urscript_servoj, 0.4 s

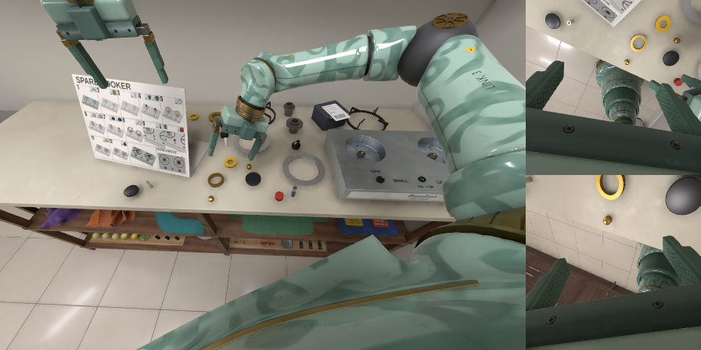R joints 106 36 -109 99 -82 64 38, 477 -80 175, -5 46 -89, -7 -89 -45, 110. L joints 122 3 -109 43 -101 122 -16, 578 78 363, -1 0 -100, -20 -98 0, 110. Torso joints 367. Base. Camera 125 -28 534, 55 -23 -80, -38 -93 0
servoj([1.8546, 0.6308, -1.9062, 1.7196, -1.4255, 1.1220, 0.6663]) # right
rq_move(0) # right
servoj([2.1317, 0.0555, -1.9042, 0.7588, -1.7695, 2.1253, -0.2712]) # left
rq_move(0) # left
set_torso([0.367])
set_base([0.000, 0.000, 0.0000])

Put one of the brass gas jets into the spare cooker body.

servoj([1.7607, 0.5574, -1.8747, 1.6815, -1.8716, 1.4617, 0.5949]) # right
servoj([2.1313, 0.0589, -1.9024, 0.7658, -1.7694, 2.1228, -0.2663]) # left
